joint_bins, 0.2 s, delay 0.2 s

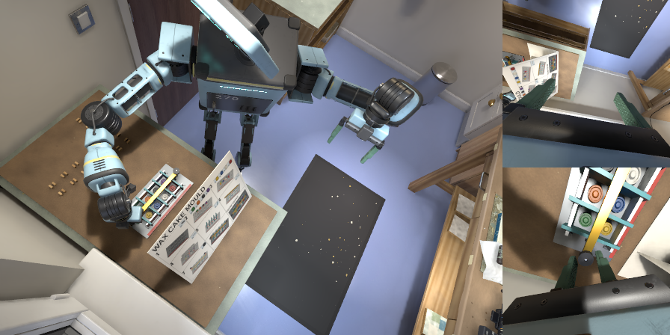R joints 95 45 -72 71 -102 92 -158, 588 -366 927, 0 2 -100, -4 100 2, 34. L joints 126 62 -54 108 -72 116 -156, 402 325 1279, 29 -17 -94, 51 86 0, 110. Torso joints 453. Base. Camera 799 -103 1974, -40 16 -90, -1 98 18

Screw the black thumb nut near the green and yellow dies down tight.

128 129 128 130 127 127 130 34 128 128 128 128 128 128 128 255 128 128 128 128
